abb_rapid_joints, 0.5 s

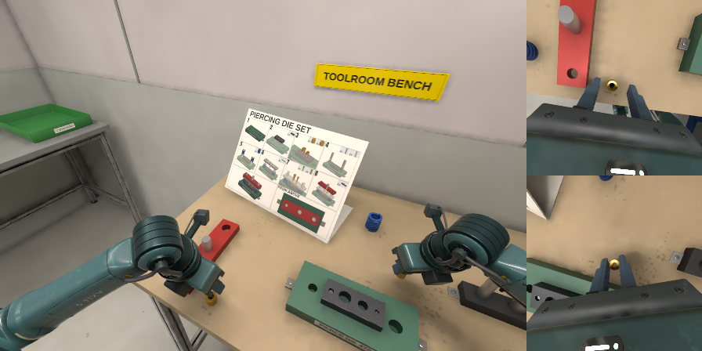R joints 39 47 -46 111 -132 84 34, 488 -223 917, 37 8 -93, 23 -97 0, 18. L joints 18 45 -33 136 -138 99 37, 361 193 923, 31 -10 -95, -30 -95 1, 47. Torso joints 442. Base. Camera 115 19 1388, 80 18 -57, 22 -98 0
T_ROB_R: MoveAbsJ [39.1,47.0,-46.1,111.1,-132.1,84.3,33.5], vmax, fine, tool0;
T_ROB_R: g_MoveTo 17.6;
T_ROB_L: MoveAbsJ [17.9,45.4,-32.5,135.9,-138.4,98.9,37.0], vmax, fine, tool0;
T_ROB_L: g_MoveTo 47.4;
Set_torso [442.5];
Set_base [0.0,0.0,0.0];

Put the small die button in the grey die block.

T_ROB_R: MoveAbsJ [39.5,41.1,-50.4,126.9,-136.7,97.5,48.3], vmax, fine, tool0;
T_ROB_R: g_MoveTo 0.9;
